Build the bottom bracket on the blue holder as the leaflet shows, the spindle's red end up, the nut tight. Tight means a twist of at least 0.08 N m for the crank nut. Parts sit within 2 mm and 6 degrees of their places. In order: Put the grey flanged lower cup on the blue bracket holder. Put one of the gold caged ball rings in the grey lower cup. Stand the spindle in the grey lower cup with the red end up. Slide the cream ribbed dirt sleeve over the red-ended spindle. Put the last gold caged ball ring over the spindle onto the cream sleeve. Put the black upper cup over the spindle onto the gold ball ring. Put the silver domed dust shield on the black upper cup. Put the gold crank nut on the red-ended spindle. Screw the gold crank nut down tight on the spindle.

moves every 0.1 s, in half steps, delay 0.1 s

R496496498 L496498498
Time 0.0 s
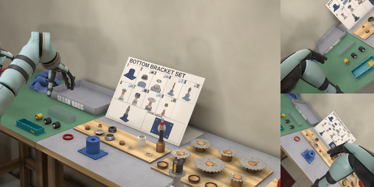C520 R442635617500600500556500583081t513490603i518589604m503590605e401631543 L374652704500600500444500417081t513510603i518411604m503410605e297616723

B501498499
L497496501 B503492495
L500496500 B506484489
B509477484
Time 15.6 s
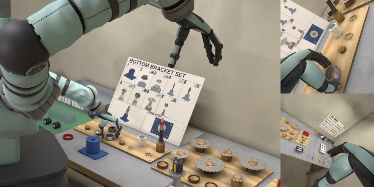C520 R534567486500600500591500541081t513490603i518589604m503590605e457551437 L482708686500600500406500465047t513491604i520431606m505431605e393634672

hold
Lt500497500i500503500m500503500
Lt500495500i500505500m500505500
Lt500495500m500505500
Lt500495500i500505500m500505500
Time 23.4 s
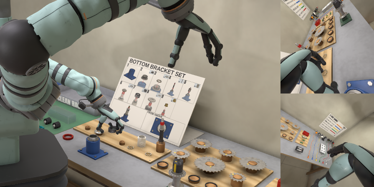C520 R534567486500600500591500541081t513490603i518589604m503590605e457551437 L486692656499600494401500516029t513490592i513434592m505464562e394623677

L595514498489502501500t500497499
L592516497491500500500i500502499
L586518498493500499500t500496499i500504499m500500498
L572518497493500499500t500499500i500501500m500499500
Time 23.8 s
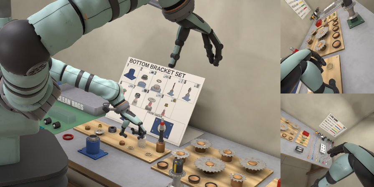C520 R535567486500600500591500541081t513490603i518589604m503590605e457551437 L510697655497599485402499518023t513486590i514437591m505464562e419631670

L558514498493498499500t500498500i500502500m500500499
L543512499t501500500i500498501m500500501
L530508502499500498500
L514504501t500501500
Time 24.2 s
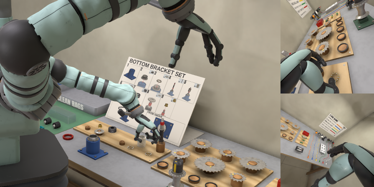C520 R535567485500600500591500541081t513490603i518589604m503590605e457551437 L520700654496598481402500518022t514485590i514437591m505463562e429634664

hold
hold
hold
hold
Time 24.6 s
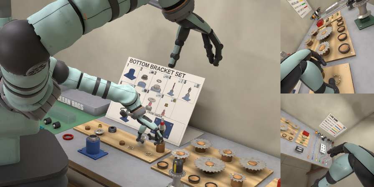C520 R534567485500600500591500541081t513490603i518589604m503590605e457551437 L521701654497598481402500518023t513485590i514436591m505463562e431634662

L498498501
L497498504
hold
hold
hold
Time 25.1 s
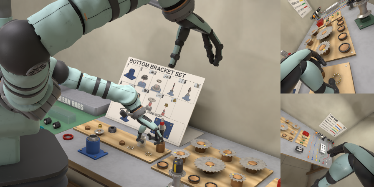C520 R535567485500600500591500541081t513490603i518589604m503590605e457551437 L521701655497598481402500518023t513485590i514436591m505463562e431634662

L497514499
L497530499
L499538498
L500540500
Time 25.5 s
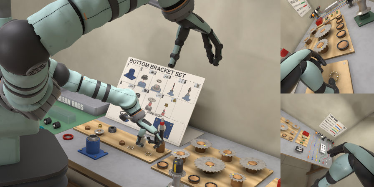C520 R534567485500600500591500541081t513490603i518589604m503590605e457551437 L521707655497598481402500518023t513485590i514436591m505463562e433637658

L498534501
L497522499
hold
L497500499
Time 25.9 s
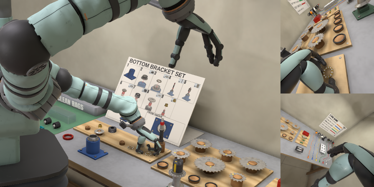C520 R535567485500600500591500541081t513490603i518589604m503590605e457551437 L521712655497598481402500518023t513486590i514436591m505463562e435639655

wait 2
Lt501498500i500503500
Lt501496500i500505500
hold
Li500505500
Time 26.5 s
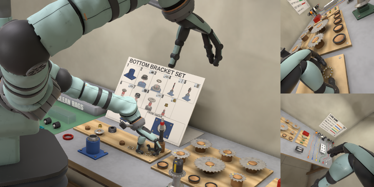C520 R535567485500600500591500541081t513490603i518589604m503590605e457551437 L521712654497598481402500518021t514484590i514438591m505463562e435640655

Lt500498500i501505500
Lt500498500i501505500
Lt500497500i500504500
L498498501i500500501
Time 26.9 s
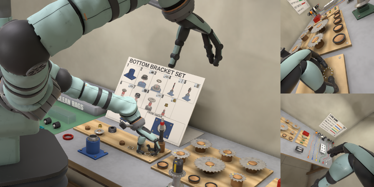C520 R534567485500600500591500541081t513490603i518589604m503590605e457551437 L521712654497598481402500518015t514481590i515444591m505463562e435640655

Lt500499500i500501499
Lt500498499i501503498m500500497
hold
L498490501t500497499i501505499
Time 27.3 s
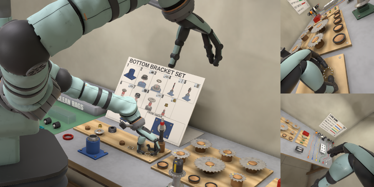C520 R534567485500600500591500541081t513490603i518589604m503590605e457551437 L521712655497598481402500518013t514480590i515444591m505463561e435640654

L497482499m500500497
L497478499
L497476499t499498499i500504499m500500497
L494468501t499500499i500503499
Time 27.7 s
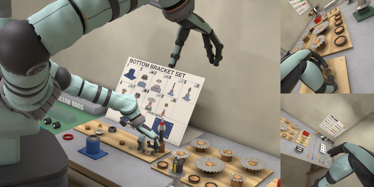C520 R535567485500600500591500541081t513490603i518589604m503590605e457551437 L521709655497598482402500518013t515479591i515444592m505463557e434639656

L491462500
L479454500
L466450500498502501500m500500501
L451456502498506501500t500498500i500504499
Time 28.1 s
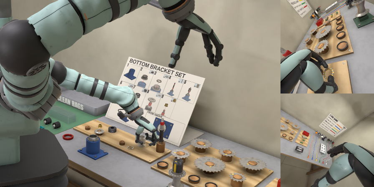C520 R535567485500600500591500541081t513490603i518589604m503590605e457551437 L517699655497598482402500518013t514480590i515445592m505463556e426634665

L436464503498508501500t501497500
L426474502498508501500t501497499m500500499
L423482501498508501500t500496498i501505498
L423484501498510501500m500499498e434476525
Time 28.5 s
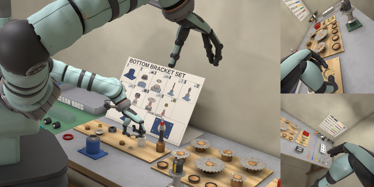C520 R534567486500600500591500541081t513490603i518589604m503590605e457551437 L502694655495598482403500523013t515479591i514445592m505463556e412630672

L421486502498510501500
L421490502498508501500
L423494501497508499500
L423498501500510500500
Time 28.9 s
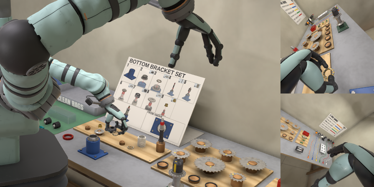C520 R535567486500600500591500541081t513490603i518589604m503590605e457551437 L487692656495598482404500529013t515479591i515444592m505462555e401626676

L428502501500510500500
L437504502498508501500
L448506501498506501500
L462506501t500498499i501505498
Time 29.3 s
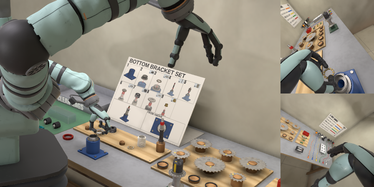C520 R534567486500600500591500541081t513490603i518589604m503590605e457551437 L471693657494598482406500535013t515479591i515444592m505462555e386621677

L472504499t499499499i500504498
L484500500500502500500m500501501
Lm500501502
hold
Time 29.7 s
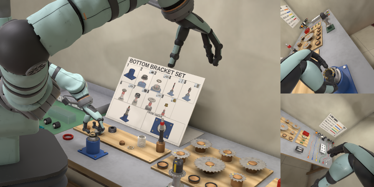C520 R534567486500600500591500541081t513490603i518589604m503590605e457551437 L467694657493598482407500536013t514479591i514445592m505463556e383620677

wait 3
L499498498
hold
hold
L500498500485500506500
L501500502472500511500
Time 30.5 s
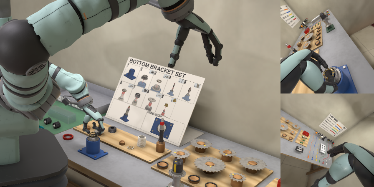C520 R534567486500600500591500541081t513490603i518589604m503590605e457551437 L467694657491597478407500536013t514479591i514445592m505463557e384621677

L502500504467500511500
L503502501469500510500
L502506499482500508500
L500508500495500503500
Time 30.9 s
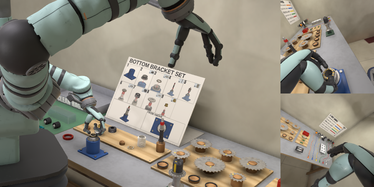C520 R534567486500600500591500541081t513490603i518589604m503590605e457551437 L467695657484590459407500536013t514479591i514445592m505463557e388625676

hold
hold
hold
hold
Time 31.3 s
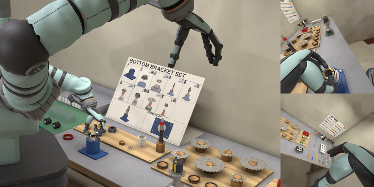C520 R534567486500600500591500541081t513490603i518589604m503590605e457551437 L467696656484589458407500536013t514479591i514445592m505463557e389627675

Li501503499
Lt500499500i500501500
Lt500501500i500499500
Lt500502500i500498500
Lt500503500i500498500
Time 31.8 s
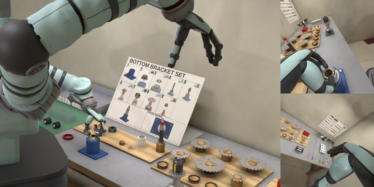C520 R534567486500600500591500541081t513490603i518589604m503590605e457551437 L467696657484590458407500536014t514480591i514444592m505463557e389627675

Lt499503500i499497500
Lt499505501i499494500m500500501
Lt499505500i499493500m500500503
Lm500500504
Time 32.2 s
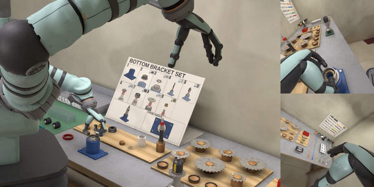C520 R534567486500600500591500541081t513490603i518589604m503590605e457551437 L467696656484589458407500536019t514483591i514439592m505463557e389627675

L497500499i500499500m500500504
L497496499t500498500
L499484498
L499474498i500501500m500500501
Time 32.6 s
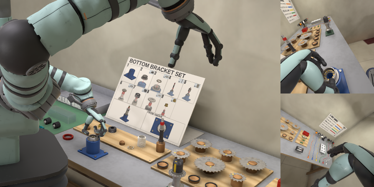C520 R534567486500600500591500541081t513490603i518589604m503590605e457551437 L467696656484589458407500536023t513485591i514437592m505463562e389627675

L500470500
L500468500
L499478498
L499492498
